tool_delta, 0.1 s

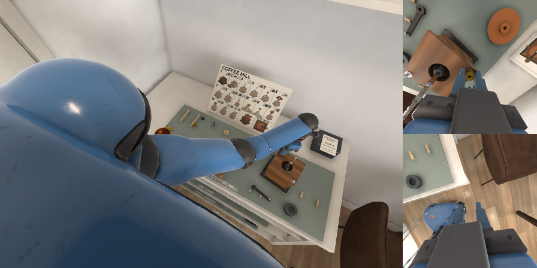R 525 709 -94, 16 97 20, 79 0 -61, 28. L 401 745 389, 0 100 0, 13 0 99, 23. Base. Camera 882, 0 84 54, 100 0 0

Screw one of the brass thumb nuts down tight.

R500500500 L500501500500500501494 B500500500
